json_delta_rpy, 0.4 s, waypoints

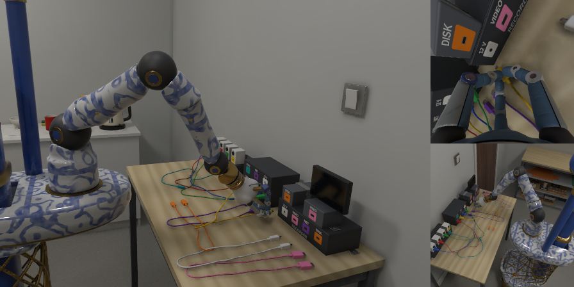R 630 -177 37, 71 -6 -70, -70 4 -71, 5, tips 0 -7 142, 12 2 144, -13 1 144. Base. Camera 59 -1050 547, 38 88 -27, 92 -39 4

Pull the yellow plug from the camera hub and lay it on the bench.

{"arm": {"position": {"x": 0.1, "y": 0.0, "z": 8.7}, "rotation": {"roll": 0.0, "pitch": 0.1, "yaw": 0.0}, "grip": 0.00, "thumb": {"thumb_x": 0.0, "thumb_y": 1.0, "thumb_z": 0.0}, "index": {"index_x": -14.0, "index_y": -2.1, "index_z": -7.0}, "middle": {"middle_x": 14.2, "middle_y": -2.4, "middle_z": -6.6}}, "base": {"forward": 0.2, "left": 0.0, "turn_left": 0.0}}
